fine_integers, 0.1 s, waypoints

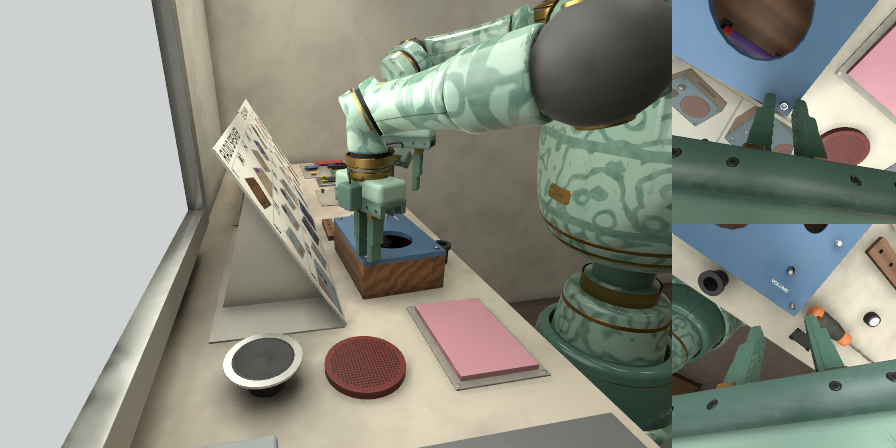R 401 -112 933, -1 0 -100, 87 -49 -1, 42. L 492 82 882, 1 0 -100, -52 85 0, 18. Base. Camera 556 629 1145, -3 -93 -37, -100 4 -3
40116,-11157,93343,-27065,-15844,129,4178,49229,8241,88184,-8448,30175,-26,1836,0,0,0

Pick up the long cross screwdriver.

40313,-11906,93210,-25639,-18004,42,4177,49194,8245,88268,-12476,28761,-35,1836,-3,2,-3
